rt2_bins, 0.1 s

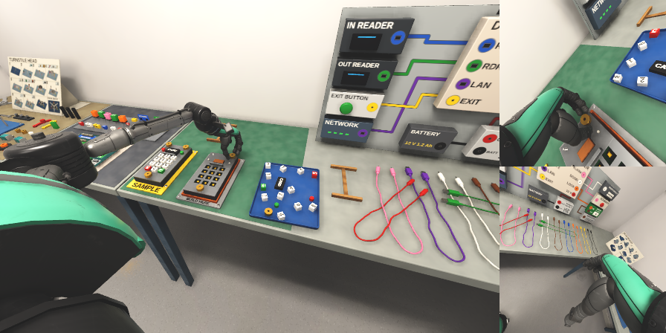R 289 -398 362, -1 1 -100, 94 -34 -1, 96, tips 15 -12 123, 21 106 124, 4 106 125, -13 107 122, -28 104 102. L 571 445 57, -1 -1 -100, -99 10 1, 27, tips 15 -26 124, 24 -68 125, 6 -68 125, -10 -41 61, -22 -40 54. Base. Camera 96 47 505, 64 43 -64, 54 -84 -3

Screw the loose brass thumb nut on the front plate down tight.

0 128 128 128 128 128 128 0 128 128 128 128 128 128 128 128 128 128 128 128 128 128 128 128 128 128 129 129 159 181 128 128 128 128 128 128 128 128 128 128 128 128 128 129 129 128 128 128
